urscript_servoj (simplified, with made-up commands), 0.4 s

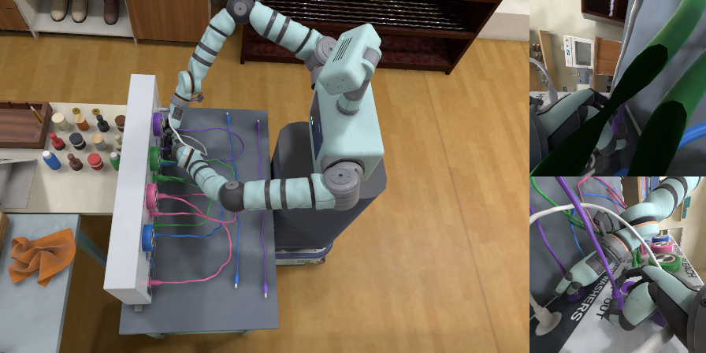R joints 107 47 -126 91 58 4 3, 584 -97 162, 57 0 -82, 0 100 0, 3, tips 16 28 90, 21 49 92, 6 38 53. L joints 81 18 -101 61 51 -7 2, 583 -85 46, 58 -9 -81, 1 99 -10, 5, tips 15 -26 90, 16 -49 91, 6 -38 53. Torso joints 287. Base. Camera 413 654 1382, -13 -42 -90, -99 5 12
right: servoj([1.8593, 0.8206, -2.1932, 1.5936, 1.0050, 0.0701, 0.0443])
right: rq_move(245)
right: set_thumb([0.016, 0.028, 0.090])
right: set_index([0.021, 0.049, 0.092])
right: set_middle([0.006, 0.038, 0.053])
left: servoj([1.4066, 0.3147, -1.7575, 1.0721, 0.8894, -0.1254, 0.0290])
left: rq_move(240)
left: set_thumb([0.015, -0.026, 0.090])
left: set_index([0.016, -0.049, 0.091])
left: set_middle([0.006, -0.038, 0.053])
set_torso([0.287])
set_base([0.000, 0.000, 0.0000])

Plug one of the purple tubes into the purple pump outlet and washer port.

right: servoj([1.8721, 0.7946, -2.2262, 1.5622, 1.0010, 0.1083, 0.0563])
right: rq_move(255)
right: set_thumb([0.017, 0.039, 0.085])
right: set_index([0.018, 0.039, 0.086])
left: servoj([1.4393, 0.2968, -1.8151, 1.0378, 0.9247, -0.0792, 0.0324])
left: rq_move(255)
left: set_thumb([0.016, -0.037, 0.085])
left: set_index([0.018, -0.038, 0.085])
left: set_middle([0.006, -0.038, 0.052])
set_base([0.000, 0.000, 0.0002])
